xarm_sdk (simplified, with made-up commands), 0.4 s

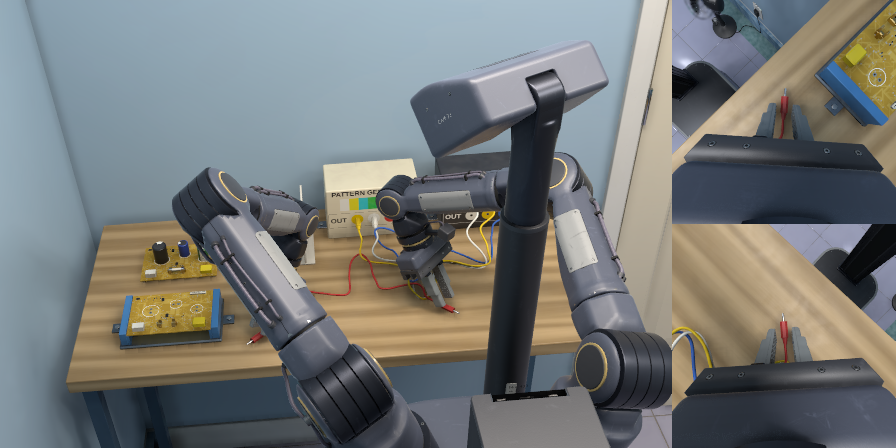R 465 -15 31, -33 -36 -87, -74 67 0, 22. L 427 342 30, -32 36 -88, 76 65 0, 22. Base. Camera -735 232 1165, 79 -3 -61, -7 -100 -4
right.set_servo_cartesian([465.5, -14.9, 31.0, 179.7, -29.1, -131.9])
right.set_gripper_position(170)
left.set_servo_cartesian([427.4, 341.6, 30.3, -179.8, -28.8, 130.6])
left.set_gripper_position(170)
base.move(0.0, 0.0, 0.0)

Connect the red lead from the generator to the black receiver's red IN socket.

right.set_servo_cartesian([462.2, -19.3, 21.5, 179.8, -28.9, -131.9])
left.set_servo_cartesian([423.4, 345.1, 21.1, -179.8, -28.8, 130.6])
base.move(0.1, 0.0, 0.0)
